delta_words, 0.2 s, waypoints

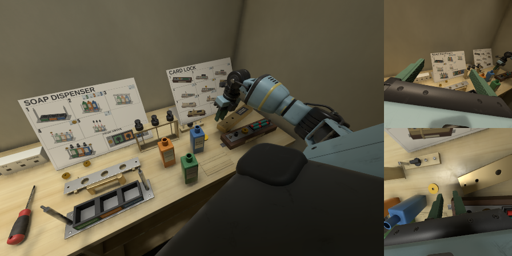R 135 455 575, -23 97 4, 83 17 53, 24. L -459 139 -3, -4 7 100, 99 14 3, 110. Base. Head -43 42. Camera 560, 0 67 74, 100 0 0

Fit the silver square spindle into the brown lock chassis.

R left 40 away 3 tipaway 2 ccw 19 tipleft 1 L right 0 tipaway 0 B500500500 E500500
